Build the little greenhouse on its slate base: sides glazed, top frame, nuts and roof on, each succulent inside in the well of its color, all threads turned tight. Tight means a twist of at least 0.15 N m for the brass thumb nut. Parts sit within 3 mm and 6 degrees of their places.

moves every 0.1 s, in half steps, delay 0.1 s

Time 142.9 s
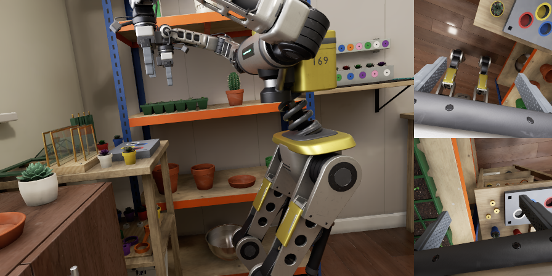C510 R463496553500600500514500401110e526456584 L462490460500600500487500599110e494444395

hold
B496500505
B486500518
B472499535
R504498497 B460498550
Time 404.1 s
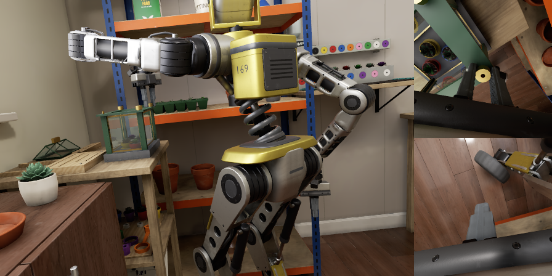C510 R593635497496599486400497506000e619524466 L443516528500600500575500566022e414463462

hold
L500502500500500500510
hold
hold
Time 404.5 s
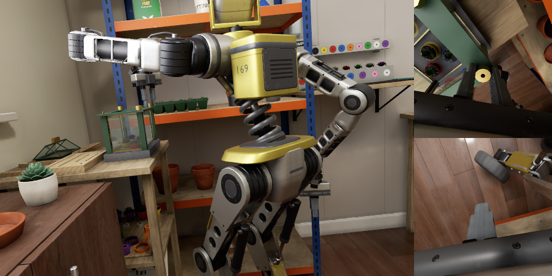C510 R593635497496599486400497506000e619524466 L443516528500600500576500565031e414464462

hold
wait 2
L498502500500458500500e502490498
L498502500500420500500
L502502500500406498500
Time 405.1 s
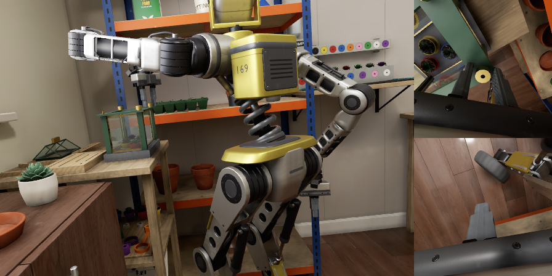C510 R593635497496599486400497506000e619524466 L443516529500600500561500579032e414463462

L504502499500404498500
L502502500500404500500
L500502498500404500500e504484497
L500502498500404500500
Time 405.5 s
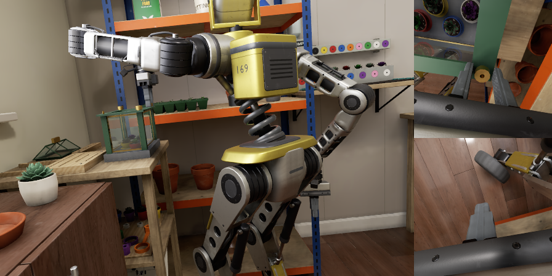C510 R593635497496599486400497506000e619524466 L443516529500600500495500600031e415461462

L500498500500410500500
L500474500500444500500
L493448495502476500500
L464452474502482500500
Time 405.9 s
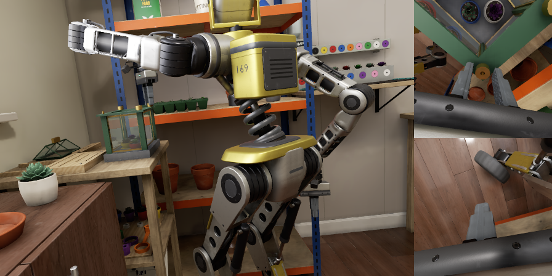C510 R593635497496599486400497506000e619524466 L443512528500600500446500584031e416458462

L436472455500472500500
L429490459500464500500e489498445
L437498478500462500500e493502465
L446500496498462500500e497502486
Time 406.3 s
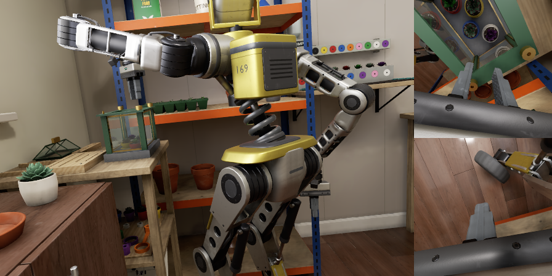C510 R593635497496599486400497506000e619524466 L432507521500600501431500572031e414456451

L452502507498462500503
L458500516500464500500
L462500524500464500500
L462500526500462502500
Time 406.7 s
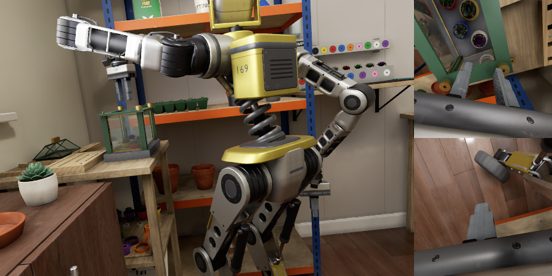C510 R593635497496599486400497506000e619524466 L420506523501600500412501547034e413457450

L462500526500462502500
L462500526500462500500
L465500527500462500500
L464500525500462502500
